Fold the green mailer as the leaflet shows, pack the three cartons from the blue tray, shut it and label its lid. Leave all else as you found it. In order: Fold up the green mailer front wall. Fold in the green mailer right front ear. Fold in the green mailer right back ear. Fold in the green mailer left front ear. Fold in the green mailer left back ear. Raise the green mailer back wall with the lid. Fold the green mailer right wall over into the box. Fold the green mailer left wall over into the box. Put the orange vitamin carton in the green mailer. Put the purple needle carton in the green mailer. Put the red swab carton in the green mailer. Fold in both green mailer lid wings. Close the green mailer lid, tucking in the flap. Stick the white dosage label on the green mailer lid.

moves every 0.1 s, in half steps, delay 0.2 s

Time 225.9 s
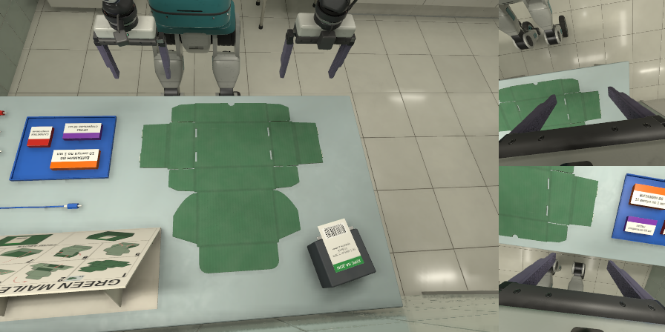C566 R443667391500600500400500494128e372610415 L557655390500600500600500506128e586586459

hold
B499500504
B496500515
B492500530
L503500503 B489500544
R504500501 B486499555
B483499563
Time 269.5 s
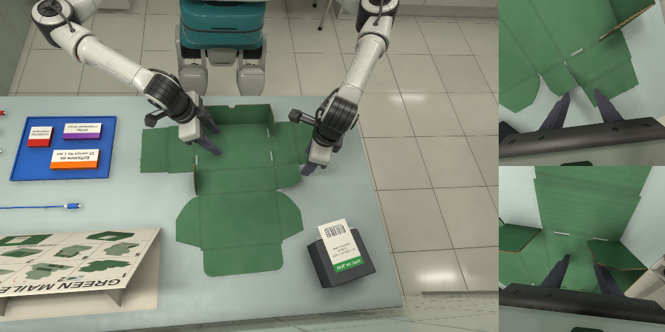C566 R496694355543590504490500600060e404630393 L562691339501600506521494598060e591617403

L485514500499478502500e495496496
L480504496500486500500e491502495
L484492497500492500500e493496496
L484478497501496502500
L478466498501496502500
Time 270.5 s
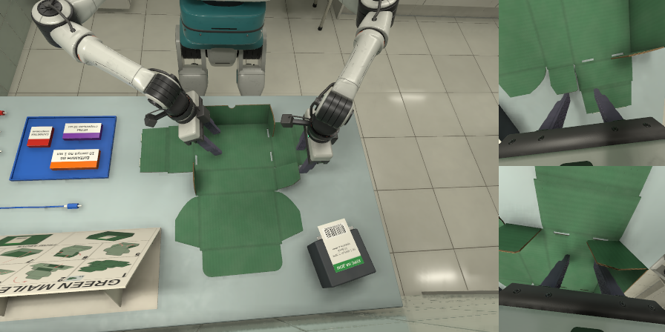C566 R496694355543590504491500600060e404630393 L556685339501600505493495600060e586612402

L443502496502498507500
L449506495500500506500
L452512494500500506500
L454516493500500506500
L459522492500500506500
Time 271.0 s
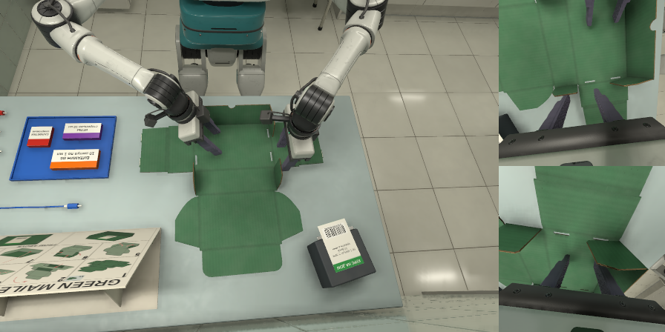C566 R496694355543590504491500600060e404630393 L540683338496600506490494599060e579613399

L464530494500502506500
L474532496
L482532497499500504500
L488530497
L495524496499500504500
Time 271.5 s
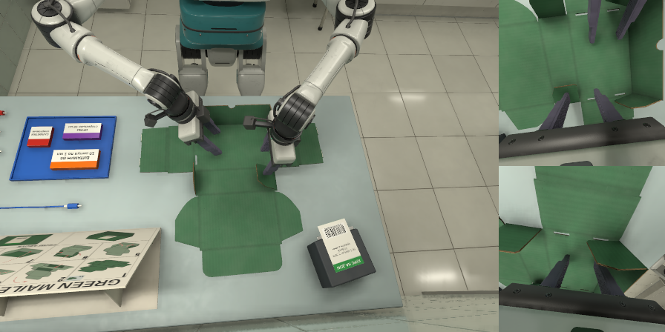C566 R496694355543590504491500600060e404630393 L530689337491599506491494599060e575617398

L499514498
L501506498
hold
hold
L506484516502500501540
L513464535
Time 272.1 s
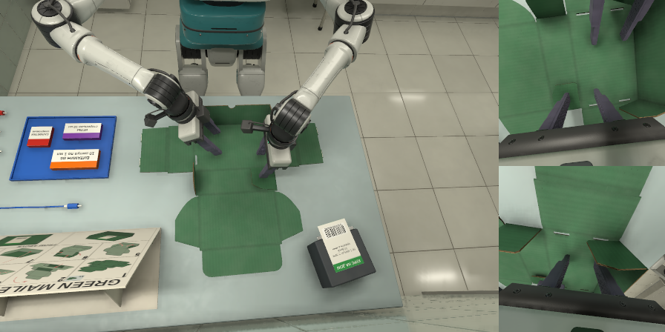C566 R496694355543590504491500600060e404630393 L529693337489599504491495599060e576619398

L526454526501500496500
L538458511502500492500
L547468503502500492500
L552482499502500492500e516480511
L540498476496500493500
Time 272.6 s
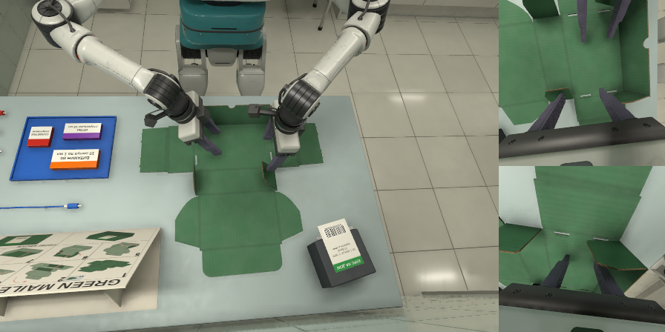C566 R496694355543590504491500600060e404630393 L535683343492600505491494599100e584612401

L526514454490500493500
L519522443488500492500
L515522444486500492500
L489522466489500495500
L466520488494500498500
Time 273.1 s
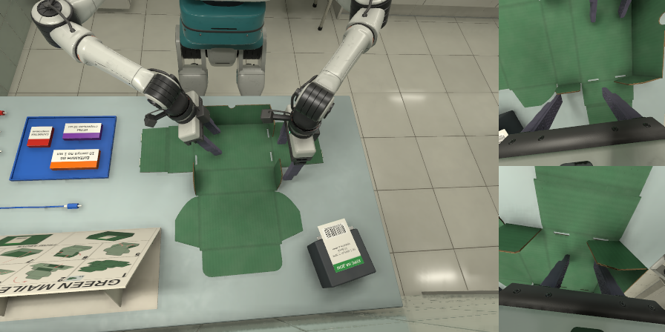C566 R496694355543590504491500600060e404630393 L544684334499600498490502600100e581612400

L472508504
L489496516
L500480523504500501500
L498470529508500502500
L496468536512500501500
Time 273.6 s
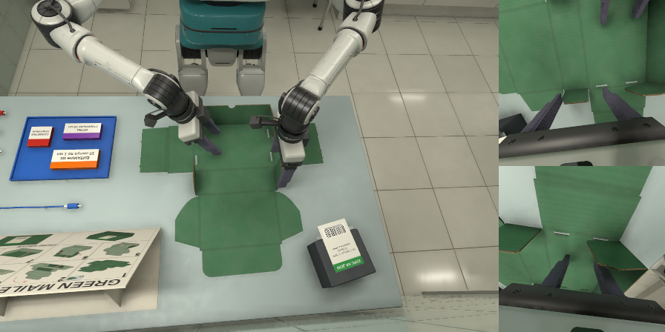C566 R496694355543590504491500600060e404630393 L540685333501600493490507599100e580611400

L496472543516500501500
L494482550518500501500
L494488557518500501500
L495498561516500503500
L495510561514502502500
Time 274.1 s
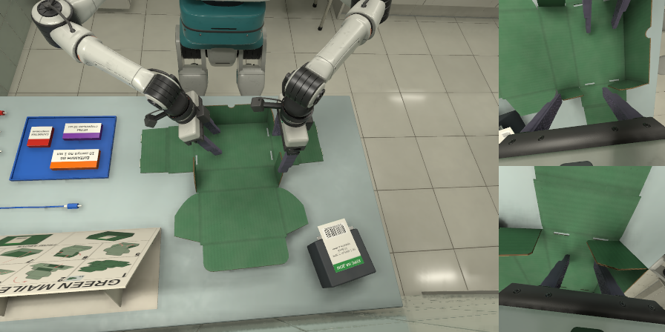C566 R496694355543590504490500599060e404630393 L539676343500600501490499599101e583606403

L495522553506502500500
L494534540500500500500e525496514
L496542526502500501500e515504506
L500546515506500500500
L502546509508502500500
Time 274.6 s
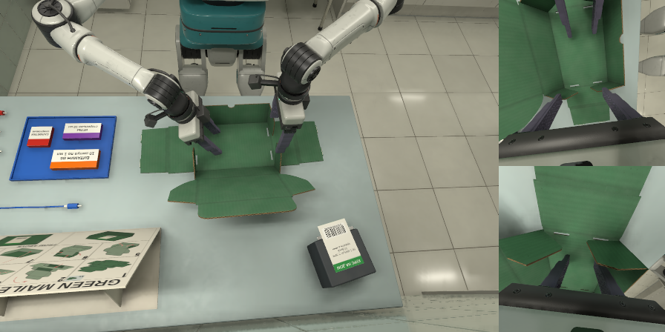C566 R496694355543590504490500599060e405630393 L537675354500600498490502599100e591603407

R500526500 L503548509512502501485
L504550507
L504552507516500501468
L504556507
L504556507516502501461
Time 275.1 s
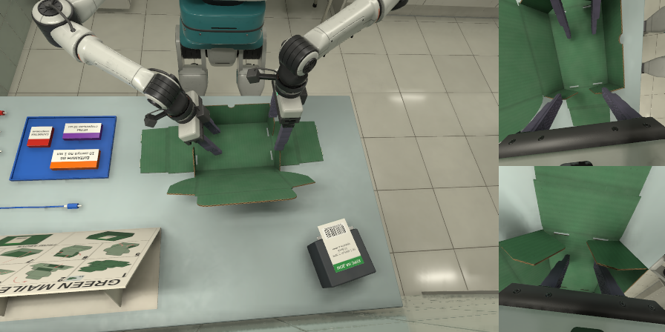C566 R496694355543590504490501599060e405630393 L537675355500600494490506599099e593603408

hold
hold
L505540497
L505540497508500500487
hold
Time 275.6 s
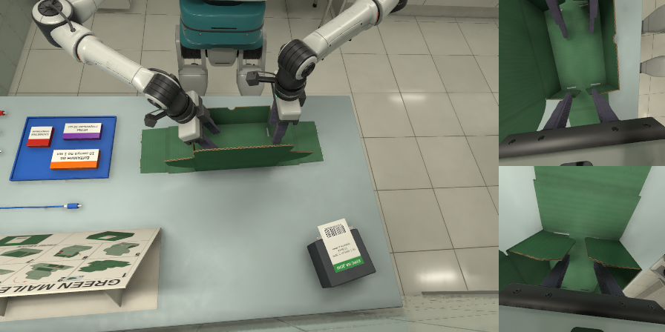C566 R496694355543590504490501599060e405630393 L537678356500600497490503600050e592604407

L505530497506498500490
hold
L503522497
hold
hold
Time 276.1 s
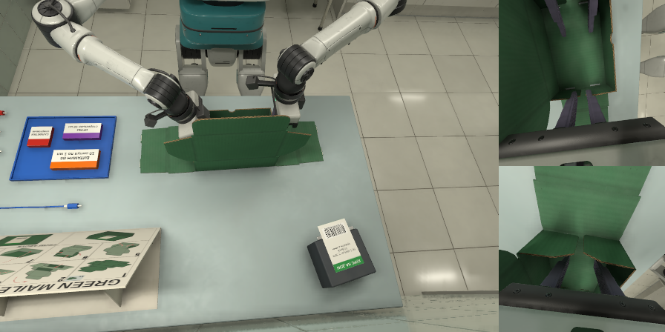C566 R496694355543590504490500599060e405630393 L537680356500600499490501600023e592605407

R496478501 L505522497
R491434502499498504460
R490410499494486505460
R485424500493472508460e511454497
R473438498493466510500e511456499
R457450498492464512461
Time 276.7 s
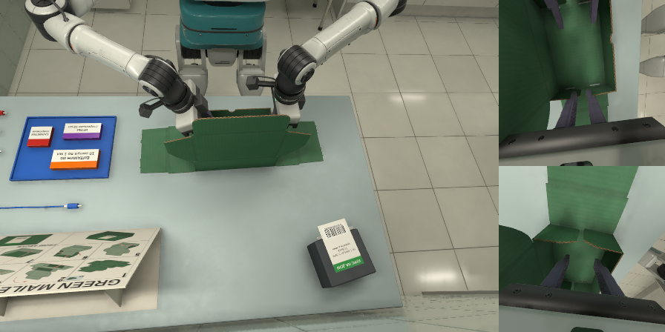C566 R494680356540592505482502598050e405621393 L537680356500600500490500599023e592605407

R441470495493464510500
R429488492493466510500
R425500492492466512500
R425504492492464512500
R425508492492464512500
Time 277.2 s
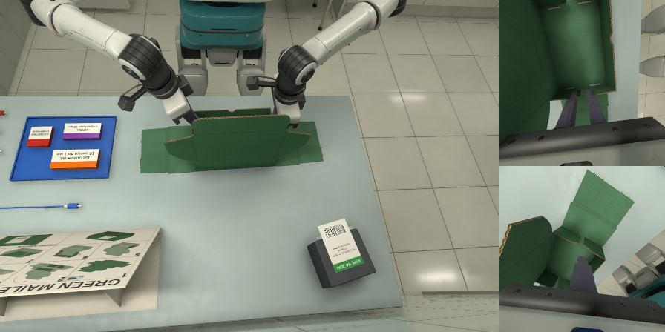C566 R479670355528596509450507587000e401616395 L537680356500600500490500599023e592605407

R424512490490466512500
R427518487491466510500
R430524483493464510500
R430530482492464512500
R431534480492466512500e480504513
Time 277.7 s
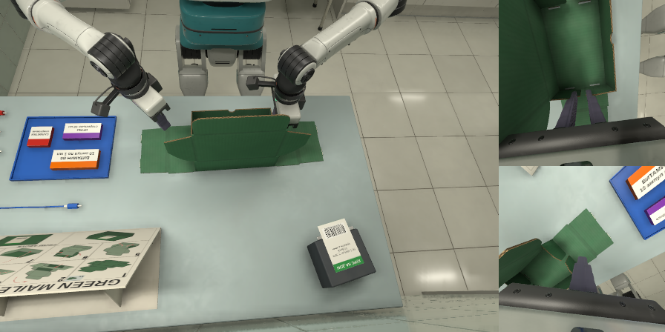C566 R458673353515599507424507564000e394618400 L537680356500600500490500599023e592605407

R435536479492466512500e479504515
R438540477490466512500e479510515
R449556483493470510500e481516513
R462566487496476507500e487520509
R481544492496486505500e493518504
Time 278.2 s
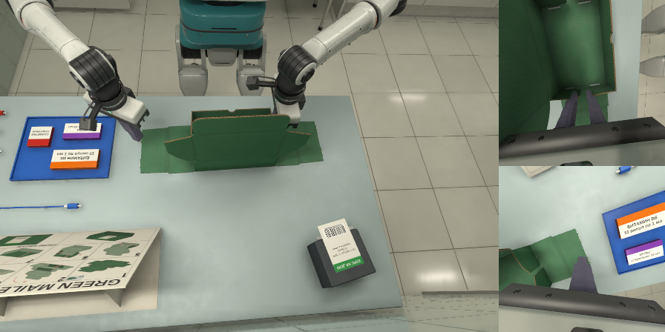C566 R439683348503600502406502535000e388620403 L537680356500600500490500599023e592605407

R495514496e498504501
hold
hold
hold
hold
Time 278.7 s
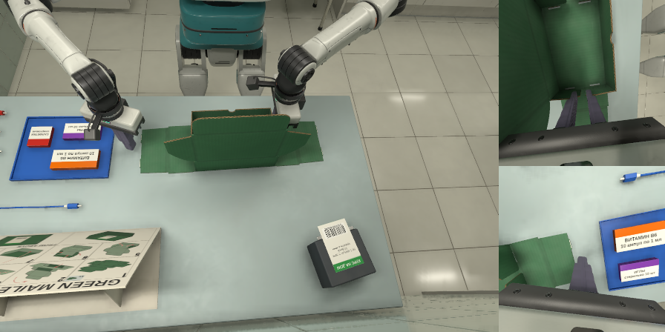C566 R436690347500600500404500527000e387622404 L537680356500600500490500599023e592605407

R503502497
hold
R503502497
hold
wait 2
R501524498
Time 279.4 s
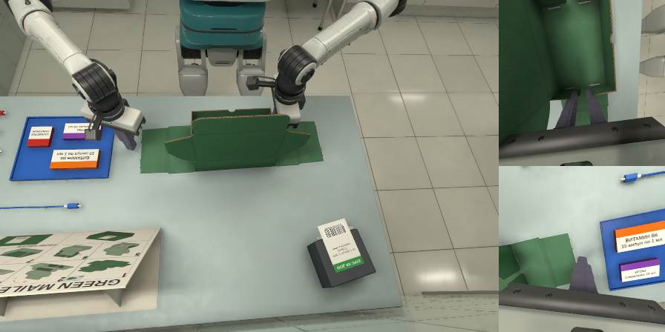C566 R436690347500600500404500527000e387622404 L537680356500600500490500599023e592605407

R502542499
R502538499
R504522499
R507510498
R511508499
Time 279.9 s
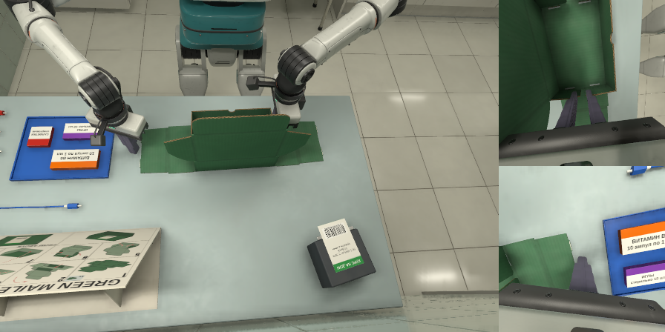C566 R436696347500600500404500527000e388625403 L537680356500600500490500599023e592605407

R515508500
R516506501
R513496500
R507486498
R501490496501494498500
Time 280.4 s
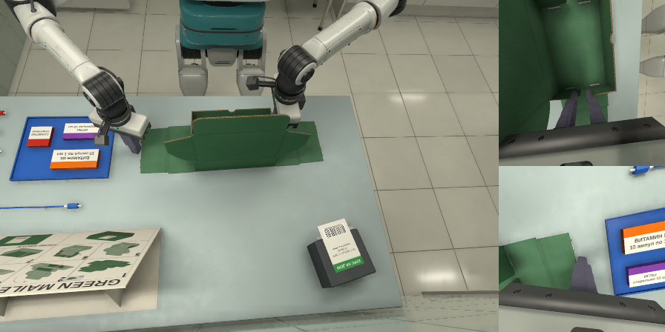C566 R438696347499600500404499527000e388625403 L537680356500600500490500599022e592605407

R495502494501488498500
R493512494501486498500
R497516495501486498500
R507510498500486500500
R515504498500490500500
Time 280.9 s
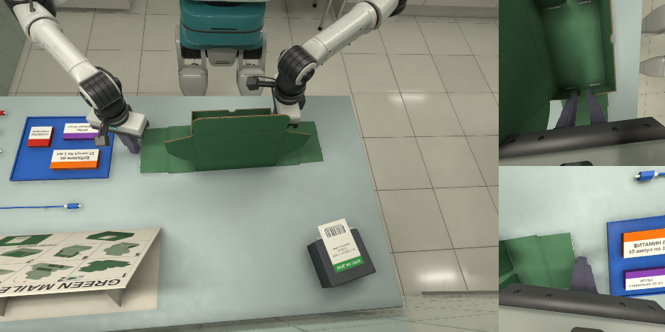C566 R437696347500600500401500517000e388625403 L537680356500600500490500599023e592605407

R515496498500494500500
R511486499
R515470498501498498500
R521454498501494498500
R534442499501486498500
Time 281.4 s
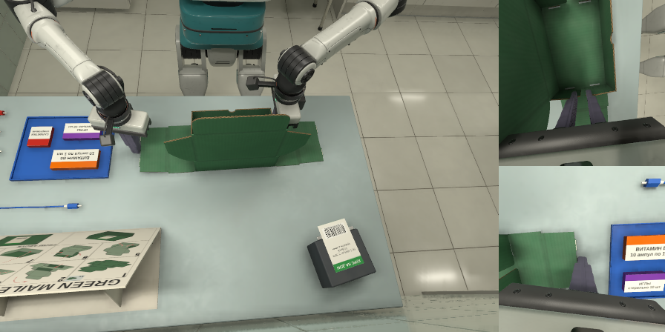C566 R439693347499600500401499512000e389624402 L537680356500600500490500599022e592605407

R546434501501478498500
R558434502501472498500
R564442502501472498540
R562452504501484498540
R557462506501496498540 L502522499
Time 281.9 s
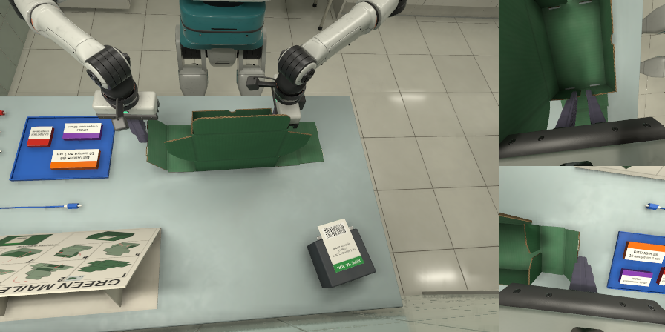C566 R450676347500600500400500491000e396617398 L537680356500600500490500599023e592605407

R552478507503500484540
R548490506503500470540
R546504507504500464540
R552514507504498464500e479526508
R557528506504498464500
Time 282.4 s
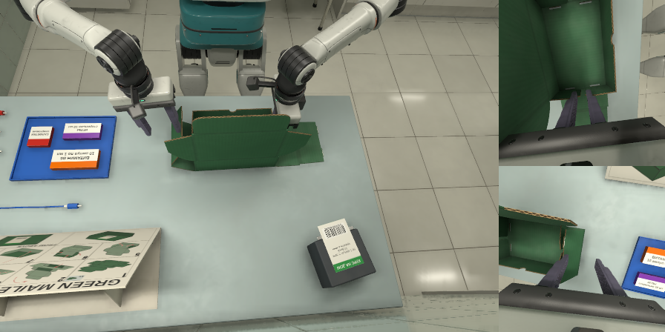C566 R464670350518598502402518490086e397618397 L537680356500600500490500599022e592605407

R553538505504500466500
R531528501502500480500
R509512498502500494500
hold
R501502498
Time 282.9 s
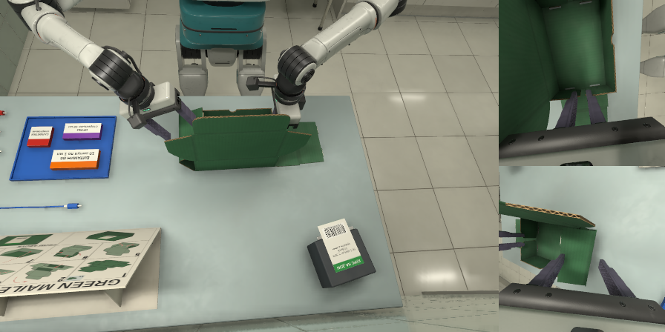C566 R474676351541591504409541490085e393625399 L537680356500600500490500599022e592605407

R505502497500500500492
R525506501501500498500
R544510505501502496492
R546516505
R539522503499502502492
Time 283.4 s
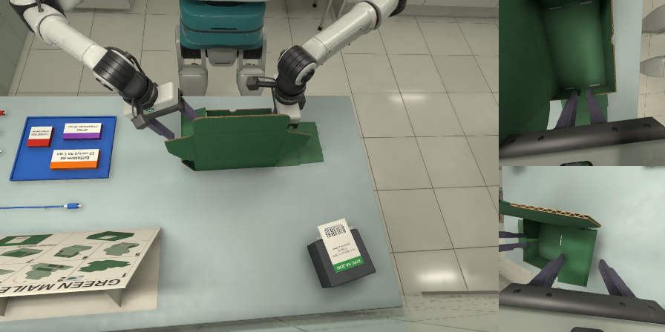C566 R479677352542591504410542491082e395626398 L537680356500600500490500599022e592605407

R522526502490504512492
R507526504481506522492
R499526504478506525492
R499528504476506524492
R498530506476504524492
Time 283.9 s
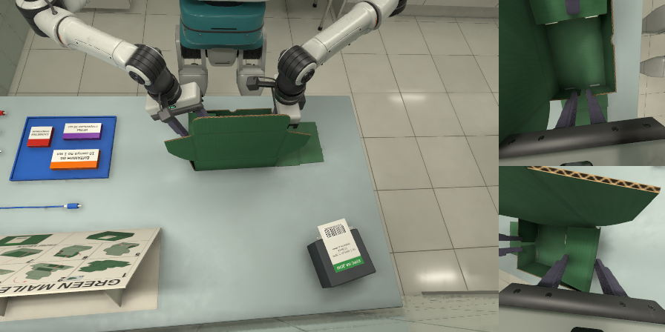C566 R484682353530595491405529491061e399624396 L537680356500600500490500599022e592605407

R496536507478504525492e526480489
R496536505478504525496e524486488
R497532503477502522495e524492488
R494532505477500516500e517498492
R494530505479500508492e509506497
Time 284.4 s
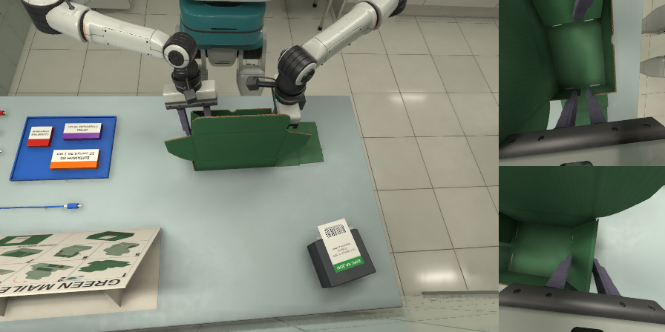C566 R484690355508594467401505490046e405620393 L537680356500600500490500599022e592605407

R493518502489500503500e500506500
R494510500498500501492e496506501
R490506497
R490506497502500501492
R488504497
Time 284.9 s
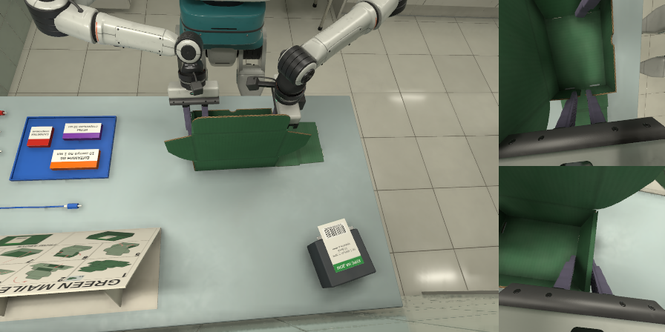C566 R482693356505590457400501490032e405621393 L537680356500600500490500599023e592605407

R488504497501500502492
R487504496
R487502496501500504492
R487502496
R490502497501500504492
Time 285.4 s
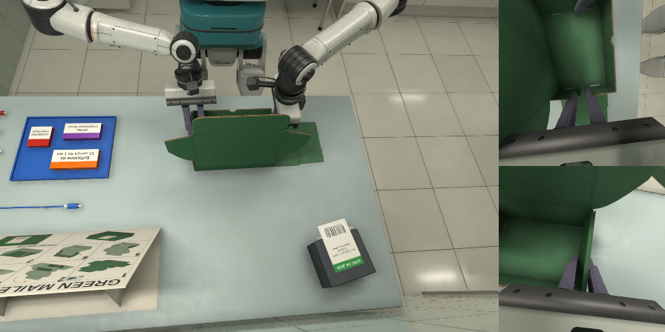C566 R480693356506590458401502490018e403621394 L537680356500600500490500599022e592605407

hold
R497504497501500502495
hold
hold
L498500508499512502500
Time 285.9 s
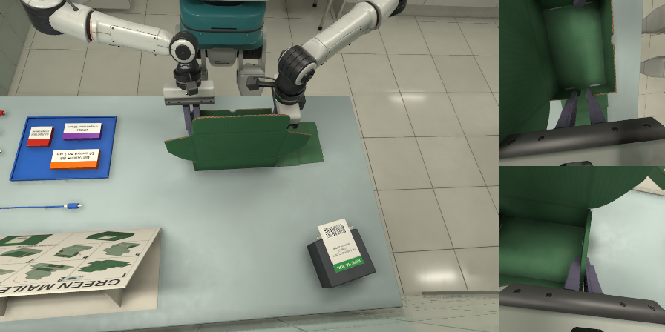C566 R479693356504590458400500490009e403621394 L537680356500600500490500599022e592605407

L491478516497526503496
L479468521494532507500
L471468514491534508496
L462482510492536506500
L456490508492536506496
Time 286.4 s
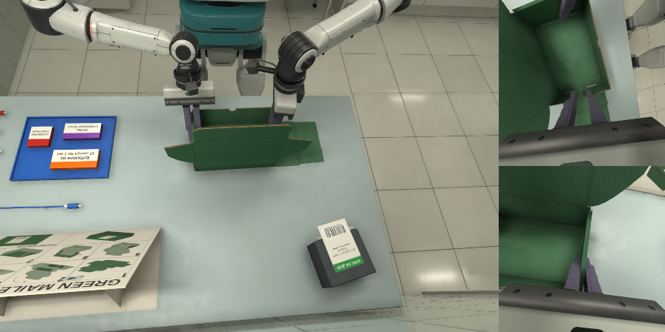C566 R479693356504590458401500490009e403621394 L533674360495600495512505599021e595603409

L452496507492536506496
L453500503492534506500
L452502500492534506500
L453502497491536508496
L453500488491536508500
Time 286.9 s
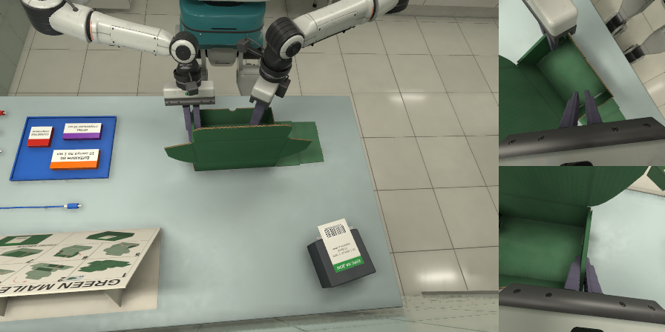C566 R479693356504590458401500490009e403621394 L520673361488599490544514588014e592604407

L455500483492534506497
L458500479492534506500
L459500475491534508497
L460500474489534507500e479512487
L460500474489536507500e478508489
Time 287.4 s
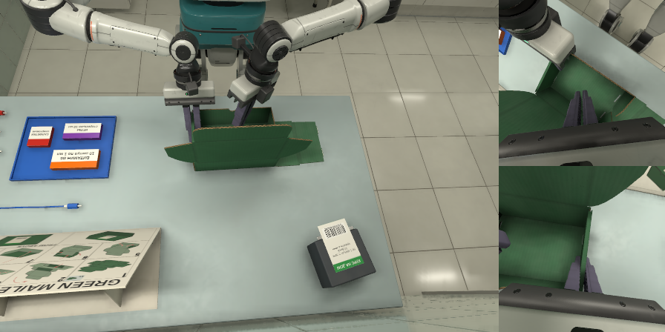C566 R479693356504590458401500490009e403621394 L508673356477597488570525567000e587608404

L462500474492536506500e475516486
L459500475492534506500e475518486
L459500477489534507500
L458502481489534507500
L456502485490536505500
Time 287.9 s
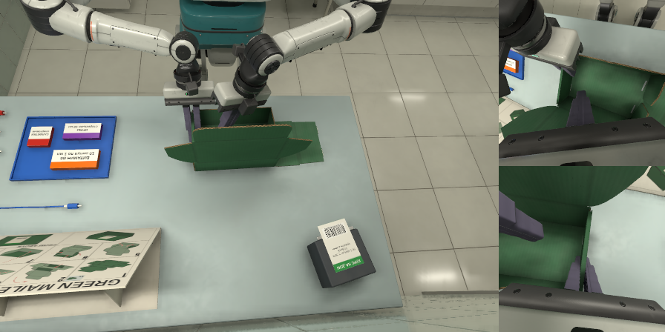C566 R479693356504590458400500490009e403621394 L497672350467594489586534537000e580612400

L454504486490534505500
L446514486492526506500
L444526485494518505500
R499508498 L463526491
R499512498 L488526497500502500500
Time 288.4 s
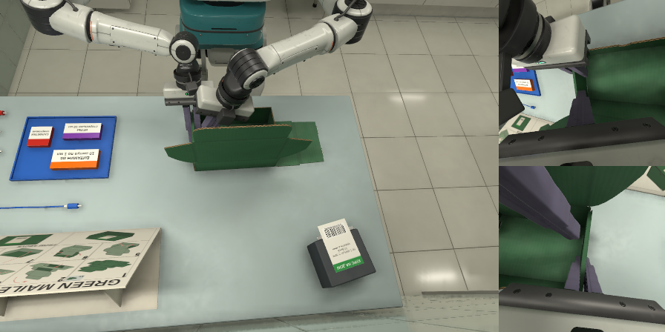C566 R479693356504590458400500490009e403621394 L483675346460591493591540510000e569618396

R499518498 L501526498500500500500
R501522498 L501536498
R501528498 L499546498
R501530498 L499554498
R500532500 L499556498
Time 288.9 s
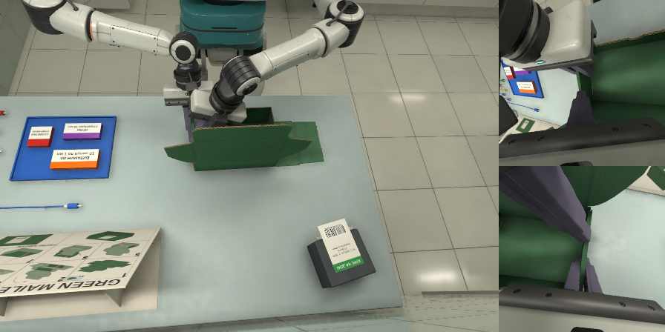C566 R479694356504590457400500490009e403621394 L481677346458590492590542508000e568619396

hold
R500530500
hold
hold
L499558498
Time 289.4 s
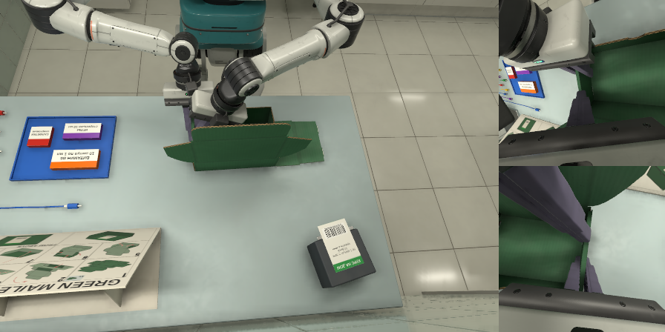C566 R479694355505590457400500490009e402622394 L481677346457590492590544508000e569620396

L499562498
hold
hold
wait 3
R500518500 L510518503
R500510500 L527480508
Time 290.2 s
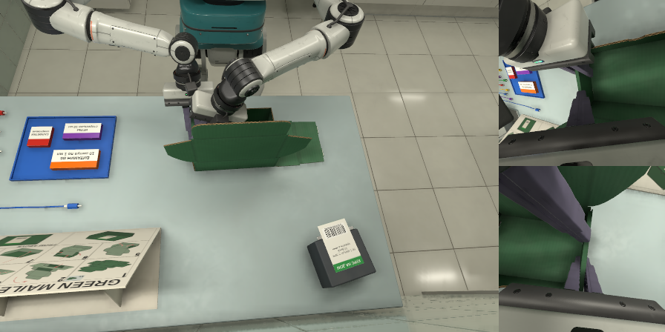C566 R479694355505590457400501490009e402622394 L481678346457590492589544508000e569621396

R498508499 L557458513500496492500
L584452519500492492500
L598478523503490488500e570472525
L604496522506490487500e569476529
L606504523506488487500
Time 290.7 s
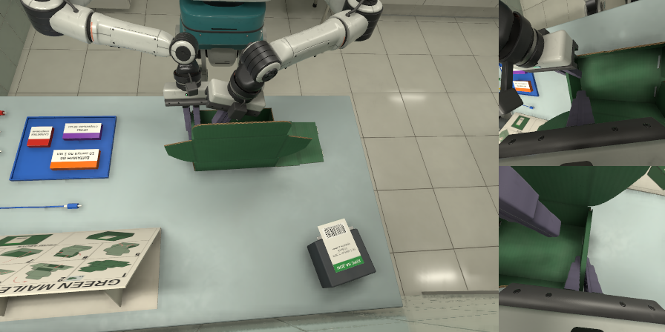C566 R479694355504590457400500490009e402622394 L498670350464593492592536513000e582614400

L606504523506488487500
L606504523506488487500
L604502522506490487500
L603504524508490486500
L603504524508488486500e547492539
